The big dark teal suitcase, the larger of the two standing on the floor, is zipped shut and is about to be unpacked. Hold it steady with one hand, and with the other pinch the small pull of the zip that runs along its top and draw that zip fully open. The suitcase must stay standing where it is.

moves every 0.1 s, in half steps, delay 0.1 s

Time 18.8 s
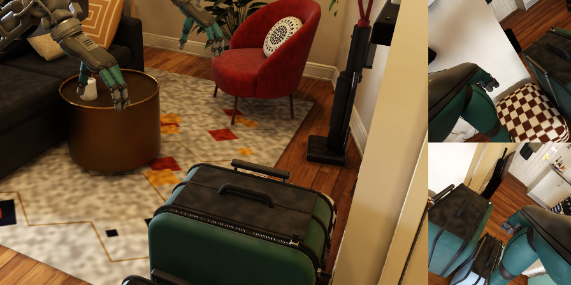C531 R442596468500600500590500457096t515488623i521606624m504606625r487607622e343596474 L492598563500600499409500542096t515512623i521394624m504394625r487393622e481578661

hold
B504500500
B514500500
B529500500
B544500500
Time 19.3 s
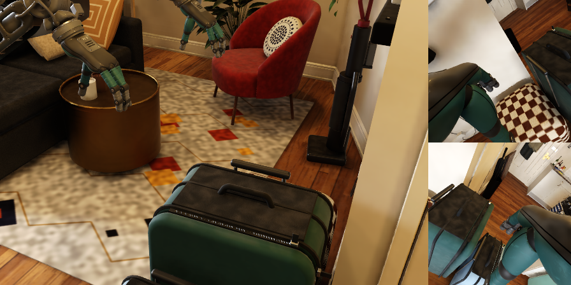C531 R444597467500600500590500457096t515488623i521606624m504606625r487607622e345596473 L494599562500600499409500542096t515512623i521394624m504394625r487393622e483578660

B555500500
B562500500
B565500500
B564500501
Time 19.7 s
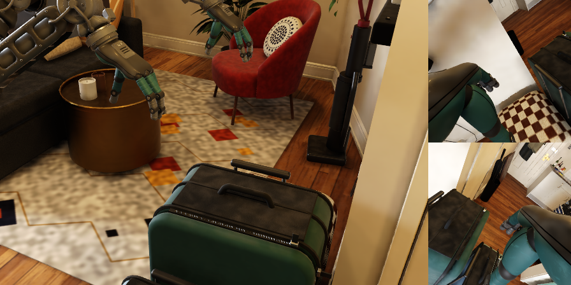C531 R465596457500600500590500457096t515488623i521606624m504606625r487607622e363596464 L515598552500600499409500542096t515512623i521394624m504394625r487393622e501578651

B559500501
B551500500
B539500500
B525500500
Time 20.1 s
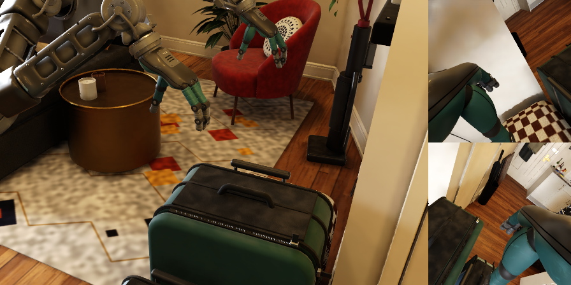C531 R487596447500600500590500457096t515488623i521606624m504606625r487607622e386596454 L536598542500600499409500542096t515512623i521394624m504394625r487393622e523578641

hold
hold
hold
hold
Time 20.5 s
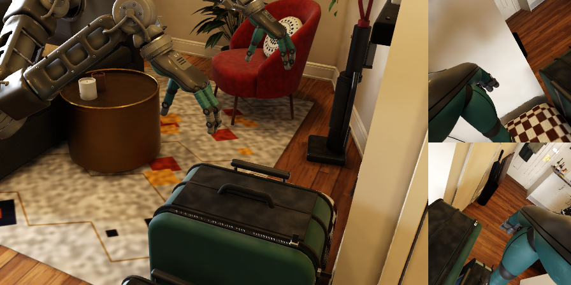C531 R490596446500600500590500457096t515488623i521606624m504606625r487607622e392596451 L539598541500600499409500542096t515512623i521394624m504394625r487393622e529578638

hold
hold
hold
hold
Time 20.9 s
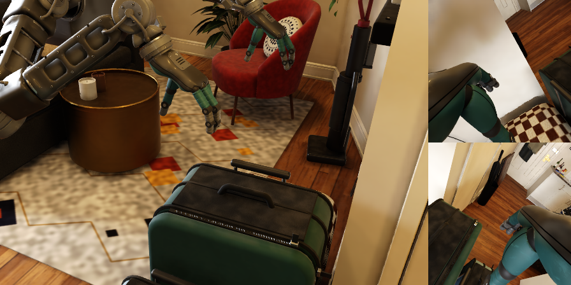C531 R490596446500600500590500457096t515488623i521606624m504606625r487607622e391596451 L539598541500600499409500542096t515512623i521394624m504394625r487393622e528578639

Rm500498500
Ri498500500m500481499r500489501
Ri496500500m500456485r500458494
Ri495500500m502446462r502437467
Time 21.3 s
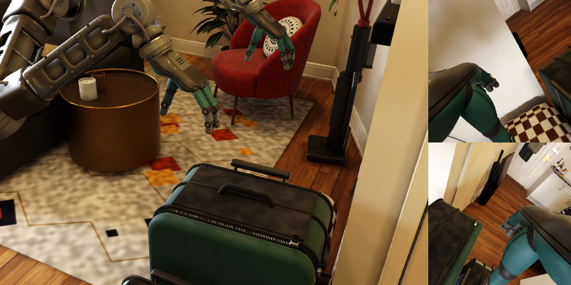C531 R490596446500600500590500457096t515488623i520606624m504593625r487598622e391596451 L539598541500600499409500542096t515512623i521394624m504394625r487393622e528578639

Rm502461457r503451448
Ri498500500m502484470r502480459
Rr501497481
Rm500499494r500499493
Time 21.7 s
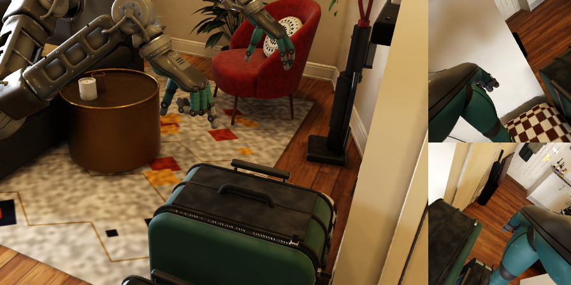C531 R490596446500600500590500457072t515488623i516605624m506544579r490540573e391596451 L539598541500600499409500542096t515512623i521394624m504394625r487393622e528578639

Rt500501500i500499500m500500496r500500495 Lt500499500i500501500m500501500r500501500
R504506498501506497500t500512501i500489501m500500497r500501496 L497506495499506498500t500489501i500512501m500512500r500512500
R511514495506514495500t500515501i500487501 L494514487497514495500t500488501i500514501r500512500
R521526493509524491500t500514501i500485501 L491528476496524491500t500486501i500513500m500512500r500511500
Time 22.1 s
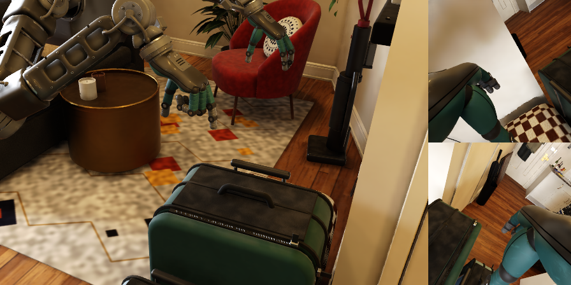C531 R491597445501600500589499455061t515495624i515597625m506544575r490540566e391596451 L539599540501600499410501544088t515505624i521403625m504401625r488401622e528578639

R532538487510530489500t500513500i500486500 L488540464495532489500t500487500i500512500m500512500r500512500
R539548484511534486500t500514500i500487500 L482550453495536489500t500488500i500512500m500512500r500512500
R543554482513536485500t500502500i500498500 L482554447494536487500t500489500i500506500m500512500r500512500
R545556483513536485500t500511499i500491499m500500499r500500499 L480556443494536487500t500496500i500505500m500505500r500505500
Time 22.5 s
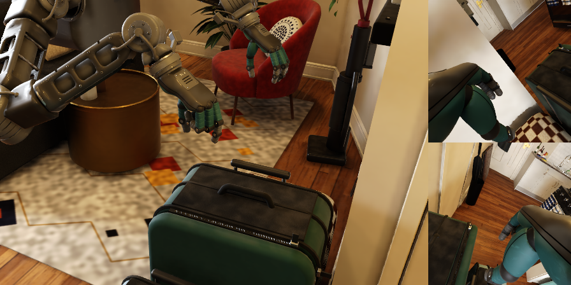C531 R497605443510599507578497437035t515512624i515580625m506544574r490540566e393601454 L537607532507600495423509563057t515489624i521419625m504416625r488416622e527582639

R548558484511536486500t500503500i500495500m500499500r500499500 L480556443494538487500t500497500i500503500m500505500r500505500
R548558484511536486500m500500501r500500501 L480556443494538487500t500501500i500501500m500501500e493520486
R549558486511536486500t500505500i500494500m501500500r500500501 L480554443494536487500t500490499i500505499m500504499r500502500e494516483
R549558486512536488500t501519496i502482496m500500497r500501498 L479554441494536487500t500499500i500501500m500501500
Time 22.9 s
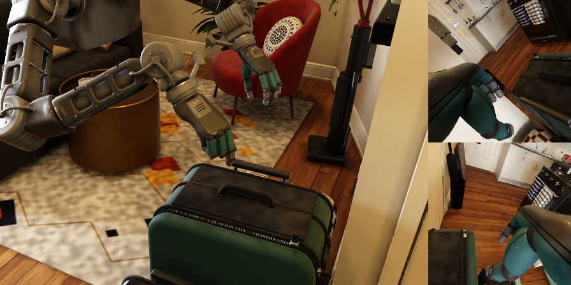C531 R507617440522597512559497419028t515516624i515575625m506543575r490540566e399609459 L533618520514598488443518580049t515486625i521422625m504422625r488422622e526587636

R549556486511536486500t500506499i500495499m500500499r500500499 L477554442494536487500t500490499i500506500m500504500
R548556489513536485500t500495501i499508501m500500501 L479552441494536487500t500503500i500499500m500499500
R547556491513536485500r500500501 L479550441494536487500i500498500m500499500
R549556492511536486500m500500501r500500501 L478550439494538487500
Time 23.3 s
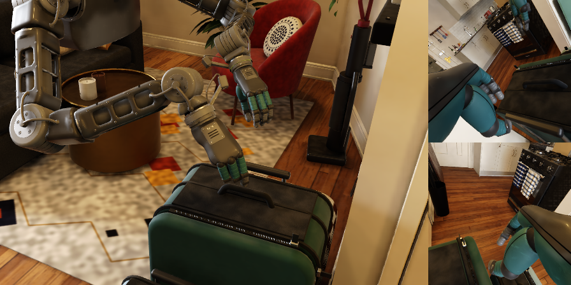C531 R517628438534593514537500407021t515522624i515572625m506543574r490540565e406616466 L529629508519596481466525591041t515480624i521425625m504424625r488422622e524591631

R551556492511536486500 L478548438492538488500
R549558492511536486500 L480546439492536488500e491502458
R548558495512536488500 L480546439494536487500e493494452
R547554496511536486500 L481542440494536487500e495484447
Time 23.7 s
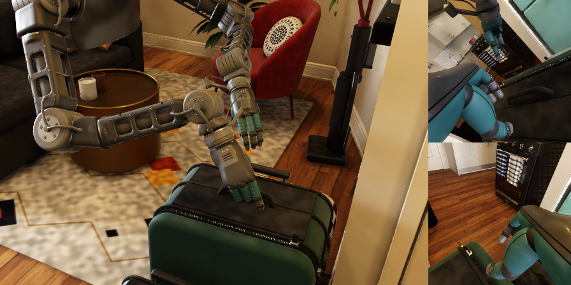C531 R528640436545588511513506401026t515518625i515576625m506543574r490540566e415621474 L524639495521594472493530595046t515484624i521423625m504423625r488422622e522593623

R545548497511536486500 L481540445494536487500
R538542500511534486500 L484532452494536487500
R530534503512534488500 L486526460494536487500
R522528501510530489500 L490518469493530490500
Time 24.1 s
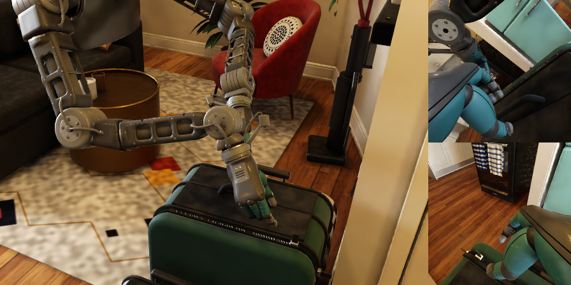C531 R536649436556583506490514401026t515518625i515576625m506543574r490540566e425623482 L520646484521590463520533592046t515484624i521423625m504423625r488422622e521588612

R518518500507524490500 L494510478495522494500
R509512500504514494500 L501506488498512496500
hold
L502502499500502500500
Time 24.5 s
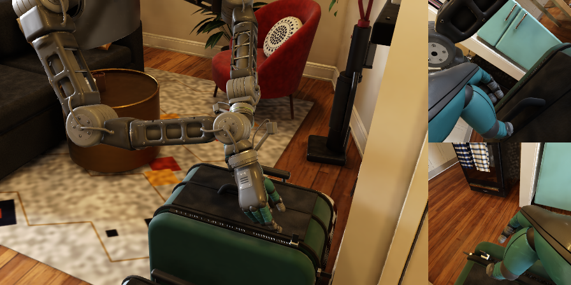C531 R540652436561579502477520405026t515518625i515576625m506543574r490540566e430623487 L519649479520588458534534587046t515484624i521423625m504423625r488422622e521576602

R500500500 L498500501
hold
R504502498t500506500i500496500 L500502500t500495500i500505500m500505500r500505500
R510510498 L499512494
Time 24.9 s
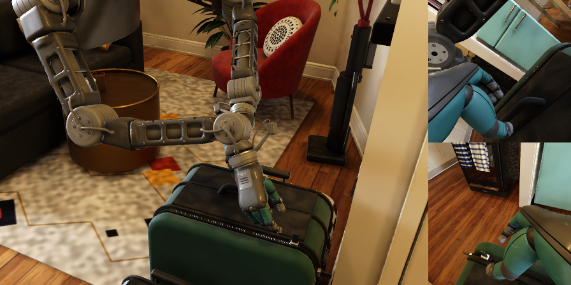C531 R540652436561579502477520405026t515518625i515576625m506543574r490540566e430623487 L519649479519588457535534587046t515484624i521423625m504423625r488422622e521573601

R517520494t500506500i500495500 L499522487t500495500i500505500m500505500r500505500
R523524492t500505500i500496500 L500528482t500496500i500504500m500505500r500505500
R524526491500502500500t500505500i500496500 L504528480501500497500t500497500i500504500m500505500r500505500
R527524492t500505500i500496500 L505528482t500497500i500504500m500505500r500505500
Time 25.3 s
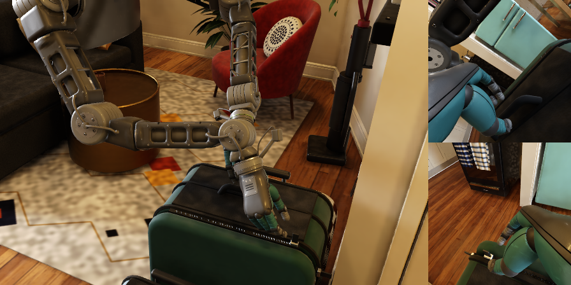C531 R543656435561579502477520405016t516526625i515570625m506543574r490540566e433622487 L519653477519588458535534587033t515478624i521429625m504430625r488429622e519572596

R525524493t500505500i500496500 L504528485t500496500i500504500m500505500r500505500
R519518493t500504500i500495500 L505522487i500504500m500505500r500505500e482512480
R514512496t499505500i500495500 L502514490t499496500i500504500m500505500r500505500e489512490
Rt499505500i500495500 L501508497t499496500i500504500m500505500r500505500e496508495
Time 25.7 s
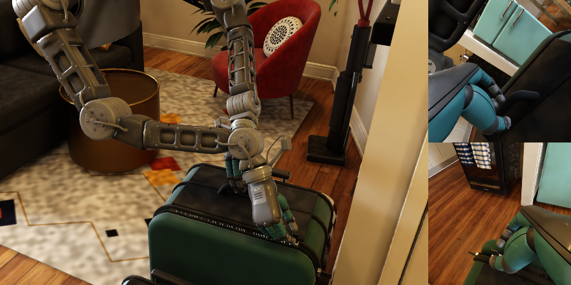C531 R548661433561580502477520405007t516532625i515565625m506543574r490540566e438619488 L520658474520588458535534587023t515474624i521435625m504437625r488436622e514572589

R502502499t499505500i500495500 Lt500496500i500504500m499500500r500505500
Rt500505500i500495500 Lt500496500i500505500m500499500r500505500
Rt500505500i500495500 Lt500496500i500505500r500505500
Rt500506500i500495500 Lt500496500i500499500r500506500
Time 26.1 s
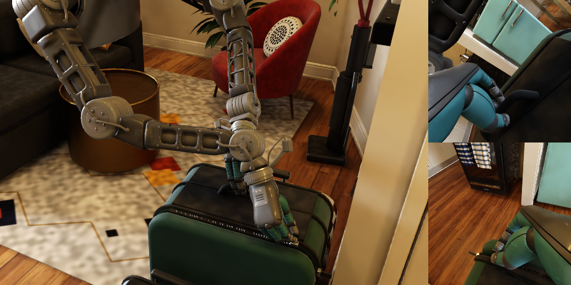C531 R548661433561579501477520405000t515538625i516559626m506543574r490540566e439619488 L520659474520588458535534587016t515469624i521438626m504438625r488442622e513573588

Rt500501499i501495500 Lt500496500i500499499r500506500
Ri501494500 Lt500498500r500501499
Rt501512496i501491496m500500499r500500499 Lt501487495i500511497m500504498r500500499
Rt503526490i504479490m500500497r500500497 Lt503474489i499518495m500508497
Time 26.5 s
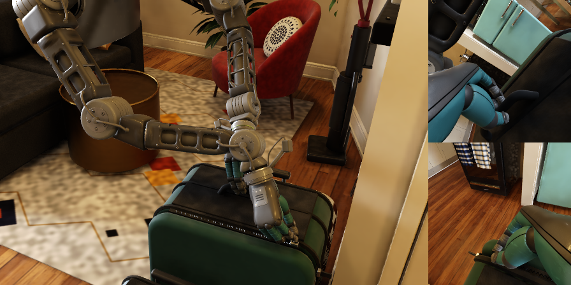C531 R548661433561580501476520405000t515538625i516554626m506543574r490540566e439619488 L520659474520588458535534587014t515466625i521438625m504438625r487444622e513573589

Rt505538481i507469482 Lt504467483i499522491m500511495r501504498
Rt505537480i507468481m500500497r500500497 Lt504468484r501506497
Rm500500497r500500497 Li498522491m501510496r501507497
R500500500i507468480m500500497
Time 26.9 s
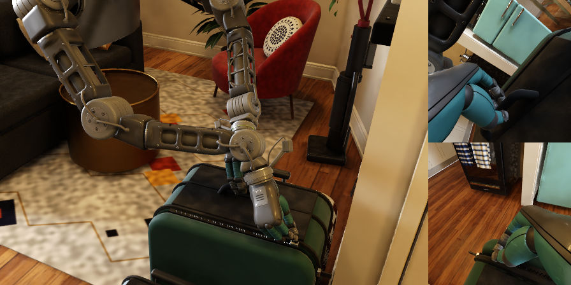C531 R548661433561580501476520405000t515541624i516554625m506543571r490540562e439619488 L520659474520588458535534587009t515464624i523440625m504439624r487444622e513574588

Rm500500497r500500497
Ri507468481m500500497
R493500503m500500497r500501497
R482500508
R465500514m500500497r500501498e460522494
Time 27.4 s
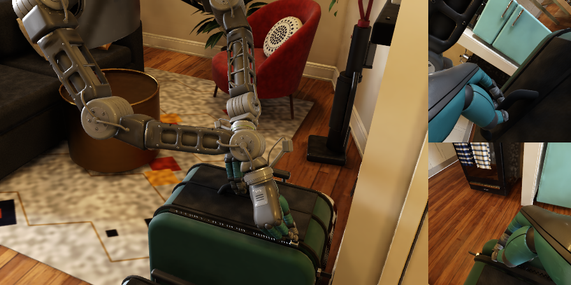C531 R548661433561580501476519405000t515541624i516553625m507544566r490541559e439619488 L520659474520588458535534587009t515464624i521440626m504439625r487444622e513573588

R448500520
R432500525
R420500531m500501499r500501499
R412500534
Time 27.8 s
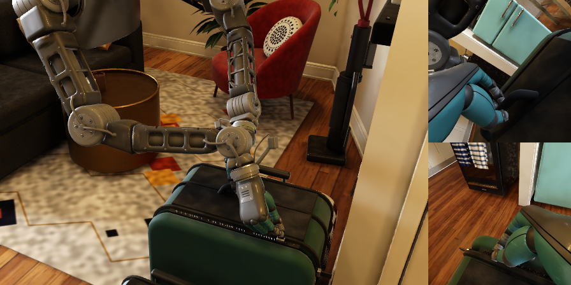C531 R539661437561579501476519405000t515541624i516553625m507544564r490542557e429625488 L520659474520588458535534587009t515464624i521440626m504439625r487444622e513573588

R410500535
R410500533e410526505
R410500533
R410500533 Li499523490
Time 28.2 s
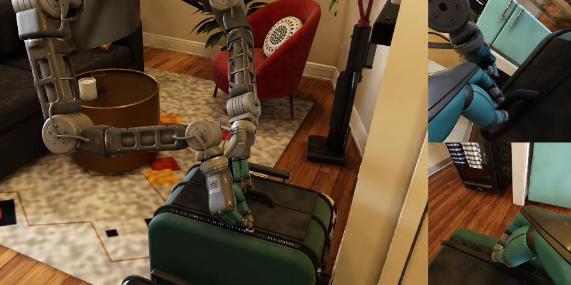C531 R522661444561579501476519405000t515541624i516553625m507545563r490543556e411632490 L520659474520588458535534587009t515464624i521440626m504439625r487444622e513573588

R410500533
R410500533e408506512
R410500533e408500512
R415500531e414494514
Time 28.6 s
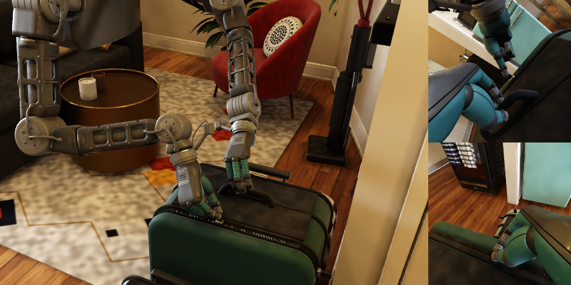C531 R504661451561579501476520405000t515541625i516553625m507545563r490543556e393635493 L520659474520588458535534587010t515464624i520440626m504439625r487444622e513573588

R421500528e421492515
R430500524e430490515
R439500522e438488514
R449500517
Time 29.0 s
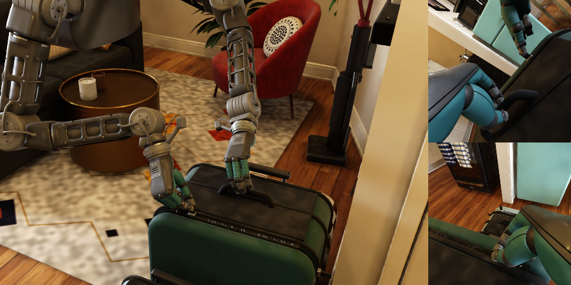C531 R489661457561579501477520405000t515541625i516553625m507545563r490543556e376633496 L520659474520588458535534587010t515464624i520440626m504439625r487444622e513573589

R456500514
R465500510
R472500506
R484500503
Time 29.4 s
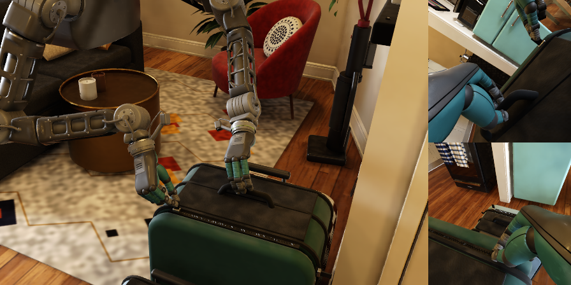C531 R480661461561579502477520405000t515541625i516553625m507545563r490543556e367631499 L520659474520588458535534587010t515464624i520440626m504439625r487444622e513573588

R491500500
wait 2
Rt503527488i505476488 Lt502477491i500517494m500507498r501504499
R495500498t500508497i501493497 Lt501493498i500505498m500502499r500501500
Rt500499500i500501500 Lt500501500i500499500m500499500r500499500
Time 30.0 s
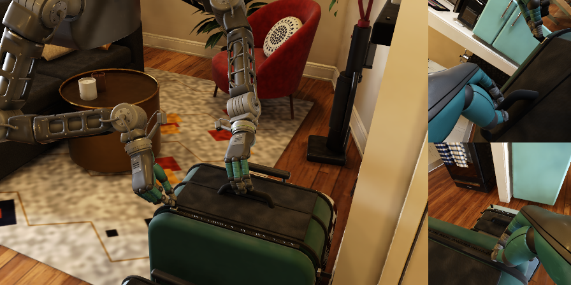C531 R479661461561579502477520405000t516540625i516554625m507545563r490543556e366631499 L520659474520588458535534587010t515464624i521439626m504439625r487444622e513573589

Rt500497500i500503500 Lt500503500i499497500m500497500r500496500
Rt500495500i500505500m500500501 Lt500506500i499495500m500495500r500492500
R499500498t500482499i499519500m500500502r500498505 Lt500520500i500483499m500486500r500483500
R500488500t500473498i499523500m500499507r500497506 Lt500519500i501482499m500483500r500479500
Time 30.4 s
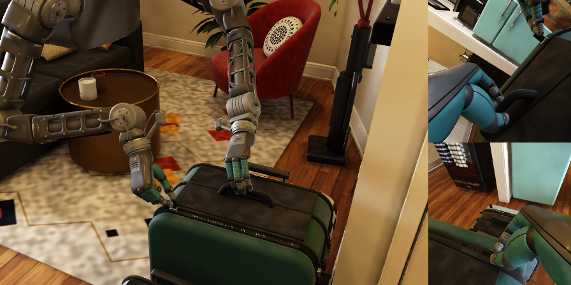C531 R478661461561579502477520405002t516535625i516558625m507545564r490543556e365631499 L520659474520588458535534588020t515470624i520434626m504434625r487438622e513573589

R500474500t499481499m500499504r500498506 L498498501i501488500m500488500
R499454498t499492500m500500506r500500505e506496484 L495484509t500505500i501497500
R498440496m500500505e510496478 L493464519
R498428492t500501500m500500505r500500503e515496475 L493438532
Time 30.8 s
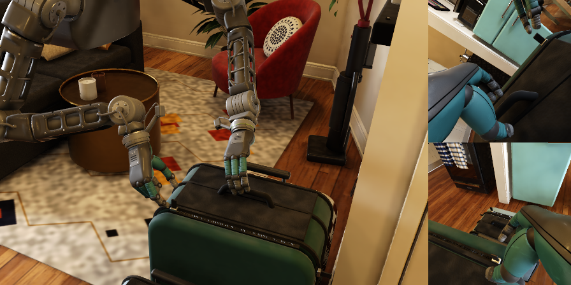C531 R478654461561579502477520405033t515513624i515579625m507544570r490540564e366630498 L519657475520588458535534588052t515486624i521419625m504420625r487419622e514573590

R501426488e521498475 L493420543
R503424483e528498469 L496410548e543478582
R504430480e532498470 L500410547
R504442480e528498474 L503422539
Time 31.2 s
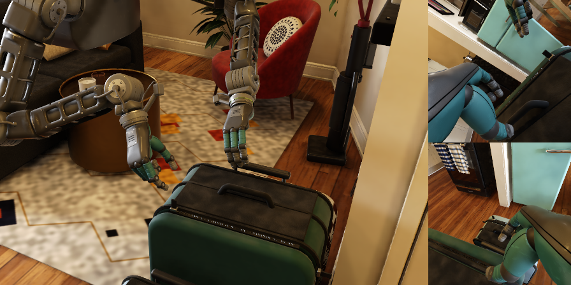C531 R478639458561579502476520405033t515514624i515579625m507544574r490540566e369630493 L519640483521588458535534587052t515487624i521420625m504419625r487419622e523573606

R504460485e522496481 L504440531501500502500
R503480492 L500468520
hold
L498500501
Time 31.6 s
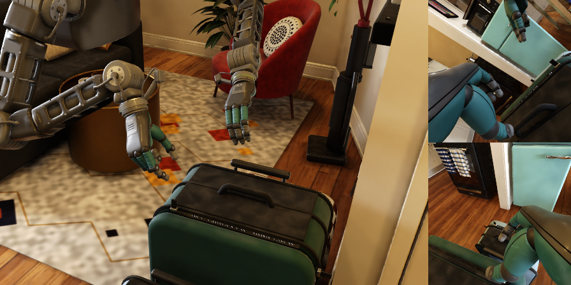C531 R479632455561579502476520405033t515514624i515579625m507544574r490540566e374629489 L520630489521588458535533588052t515487624i521420625m504419625r487419622e527564614

hold
hold
hold
hold
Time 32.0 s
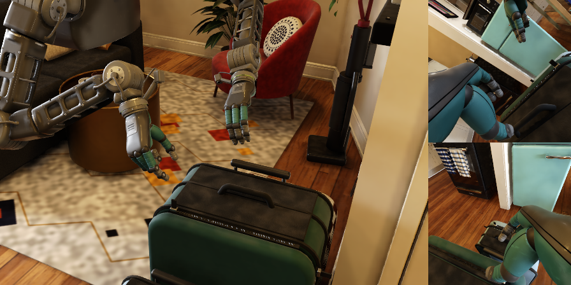C531 R479632455561579502476520405033t515514624i515579625m507544574r490540566e374629489 L519630489520588458535533588052t515487624i521420625m504419625r487419622e527564614

hold
hold
hold
hold
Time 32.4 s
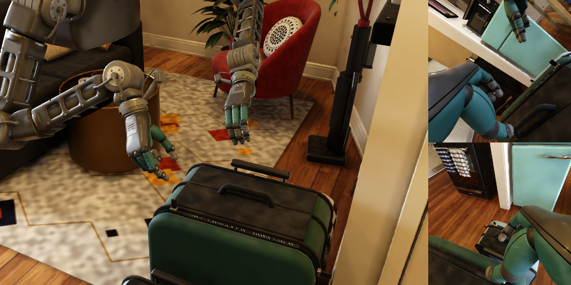C531 R479632455561579502476520405033t515514624i515579625m507544574r490540566e374629489 L519630489520588458535533588052t515487624i521420625m504419625r487419622e527564614

hold
hold
hold
hold
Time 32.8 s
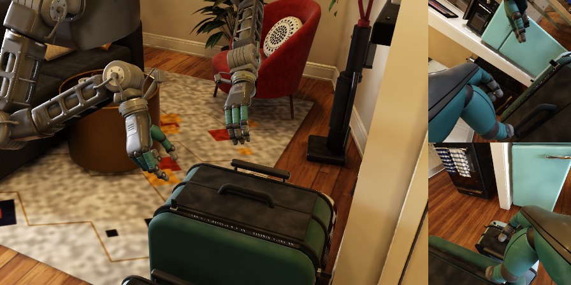C531 R479632455561579502476520405033t515514624i515579625m507544574r490540566e374629489 L519630489520588458535533588052t515487624i521420625m504419625r487419622e527564614

done
